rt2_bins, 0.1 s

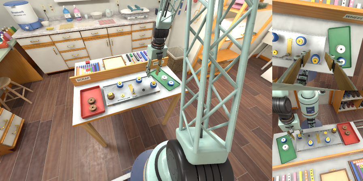R 660 -183 119, 0 2 -100, 0 -100 -2, 70. Camera 53 184 707, 61 -22 -76, -33 -94 0

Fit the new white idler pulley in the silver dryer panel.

0 131 109 127 128 128 128 154
